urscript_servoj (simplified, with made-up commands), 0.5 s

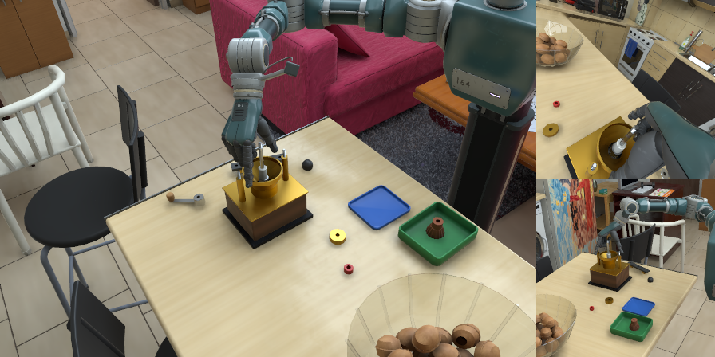R joints 85 63 -79 101 92 -58 19, 568 -184 152, -11 24 -96, 92 39 -1, 72, tips 15 -12 123, 15 106 124, 7 44 74, -10 40 66, -21 39 60. Torso joints 678. Camera 1013 424 796, -45 -59 -67, -76 65 -7
servoj([1.4894, 1.0999, -1.3744, 1.7630, 1.6111, -1.0161, 0.3393])
rq_move(64)
set_thumb([0.015, -0.012, 0.123])
set_index([0.015, 0.106, 0.124])
set_middle([0.007, 0.044, 0.074])
set_ring([-0.010, 0.040, 0.066])
set_little([-0.021, 0.039, 0.060])
set_torso([0.678])

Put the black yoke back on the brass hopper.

servoj([1.5940, 1.0735, -1.2978, 1.7205, 1.6777, -1.1754, 0.3462])
rq_move(101)
set_thumb([0.015, 0.001, 0.125])
set_index([0.015, 0.098, 0.126])
set_ring([-0.010, 0.040, 0.065])
